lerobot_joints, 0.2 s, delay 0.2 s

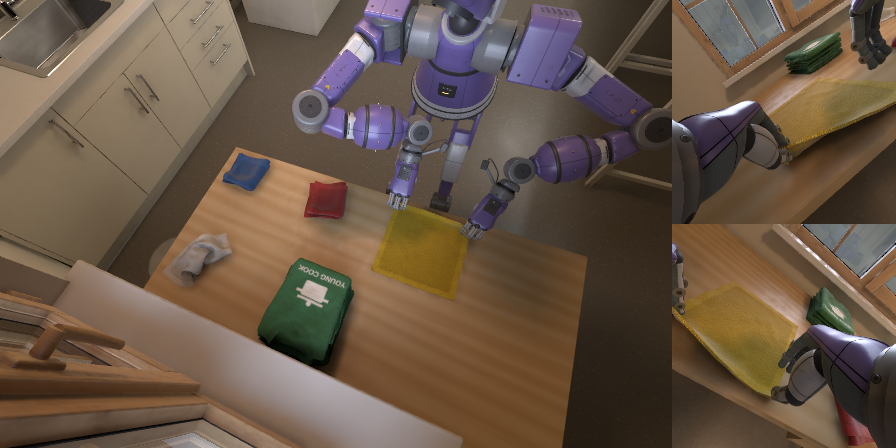R joints 102 25 -108 134 31 -96 112, 370 -14 884, 0 0 -100, 100 0 0, 31, tips 15 24 124, 21 69 125, 4 69 125, -13 70 122. L joints 48 75 -66 136 -4 -46 81, 389 190 850, 22 -14 -97, -95 21 -24, 0, tips 15 -41 124, 22 -51 126, 4 -46 125, -12 -47 122. Torso joints 441. Base. Camera 908 73 1816, -37 -24 -90, -39 92 -8
{"right_j1.pos": 101.9, "right_j2.pos": 25.4, "right_j3.pos": -107.8, "right_j4.pos": 133.7, "right_j5.pos": 30.9, "right_j6.pos": -96.5, "right_j7.pos": 112.3, "right_grip.pos": 32, "right_thumb_x.pos": 15.0, "right_thumb_y.pos": 23.7, "right_thumb_z.pos": 124.0, "right_index_x.pos": 21.1, "right_index_y.pos": 69.4, "right_index_z.pos": 125.3, "right_middle_x.pos": 4.0, "right_middle_y.pos": 69.1, "right_middle_z.pos": 125.1, "right_ring_x.pos": -12.8, "right_ring_y.pos": 70.1, "right_ring_z.pos": 121.9, "left_j1.pos": 47.6, "left_j2.pos": 75.1, "left_j3.pos": -66.4, "left_j4.pos": 136.4, "left_j5.pos": -3.7, "left_j6.pos": -46.1, "left_j7.pos": 80.8, "left_grip.pos": 0, "left_thumb_x.pos": 15.2, "left_thumb_y.pos": -41.4, "left_thumb_z.pos": 124.0, "left_index_x.pos": 22.1, "left_index_y.pos": -50.9, "left_index_z.pos": 125.9, "left_middle_x.pos": 4.3, "left_middle_y.pos": -45.6, "left_middle_z.pos": 124.7, "left_ring_x.pos": -12.4, "left_ring_y.pos": -47.0, "left_ring_z.pos": 121.8, "t1.pos": 441.2, "forward.pos": 0.0, "left.pos": 0.0, "turn_left.pos": 0.0}

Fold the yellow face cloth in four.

{"right_j1.pos": 100.0, "right_j2.pos": 25.1, "right_j3.pos": -109.8, "right_j4.pos": 131.7, "right_j5.pos": 28.0, "right_j6.pos": -95.0, "right_j7.pos": 112.8, "right_grip.pos": 32, "right_thumb_x.pos": 15.0, "right_thumb_y.pos": 23.8, "right_thumb_z.pos": 124.0, "right_index_x.pos": 21.1, "right_index_y.pos": 70.0, "right_index_z.pos": 125.2, "right_middle_x.pos": 4.0, "right_middle_y.pos": 69.0, "right_middle_z.pos": 125.1, "right_ring_x.pos": -12.8, "right_ring_y.pos": 70.1, "right_ring_z.pos": 121.9, "left_j1.pos": 47.5, "left_j2.pos": 75.0, "left_j3.pos": -66.4, "left_j4.pos": 136.3, "left_j5.pos": -3.9, "left_j6.pos": -46.1, "left_j7.pos": 80.9, "left_grip.pos": 0, "left_thumb_x.pos": 22.2, "left_thumb_y.pos": -84.0, "left_thumb_z.pos": 96.9, "left_index_x.pos": 17.2, "left_index_y.pos": -21.6, "left_index_z.pos": 109.7, "left_middle_x.pos": 5.2, "left_middle_y.pos": -33.6, "left_middle_z.pos": 117.2, "left_ring_x.pos": -12.4, "left_ring_y.pos": -47.2, "left_ring_z.pos": 121.7, "t1.pos": 442.0, "forward.pos": 0.0, "left.pos": 0.0, "turn_left.pos": 0.0}
